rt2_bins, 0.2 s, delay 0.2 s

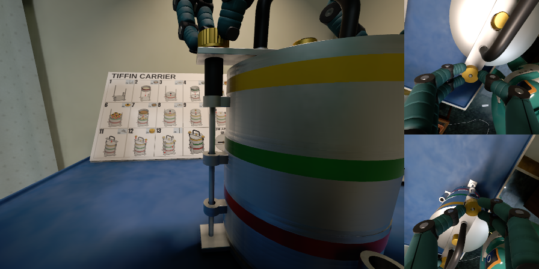R 392 -102 220, 0 1 -100, -69 -73 -1, 18, tips 0 -18 145, 12 17 146, -12 17 146. L 329 55 220, 1 1 -100, -71 -71 -2, 18, tips 0 18 145, 12 -16 146, -12 -18 146. Base. Head 16 11. Camera 190 26 153, 94 28 -18, 28 -96 0

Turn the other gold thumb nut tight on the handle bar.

0 128 127 128 128 128 49 250 128 126 129 128 129 128 128 130 129 128 128 128 128 129 52 249 128 130 129 128 126 129 128 126 128 128 128 128 128 128
